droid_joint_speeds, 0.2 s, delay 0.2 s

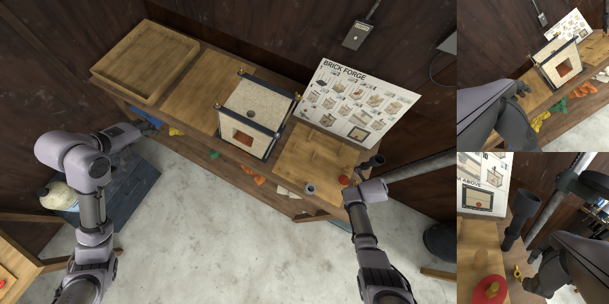R joints 2 26 60 -13 -48 88, 403 -599 53, 11 1 -99, 25 -97 2, 14, tips 15 26 124, 22 66 125, 5 43 74, -11 40 66, -27 37 60. L joints 9 20 131 36 -100 -8, 451 270 361, 0 0 -100, -86 50 0, 96, tips 15 25 117, 27 -118 116, 5 -119 117, -17 -119 114, -42 -113 95. Torso joints 786. Base. Head 0 68. Camera 216 0 934, 37 0 -93, 0 -100 0

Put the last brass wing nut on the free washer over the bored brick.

[0.27, -0.11, -0.66, -0.30, 0.39, 0.19, 0.86, 0.000, 0.000, 0.000, 0.000, 0.000, 0.000, 0.000, 0.000, 0.000, 0.000, 0.000, 0.000, 0.000, 0.000, 0.000, 0.00, 0.00, 0.00, 0.00, 0.00, 0.00, 0.00, 0.000, 0.000, 0.000, 0.000, 0.000, 0.000, 0.000, 0.000, 0.000, 0.000, 0.000, 0.000, 0.000, 0.000, 0.000, 0.000, 0.000, 0.000, 0.00, 0.00, 0.00]
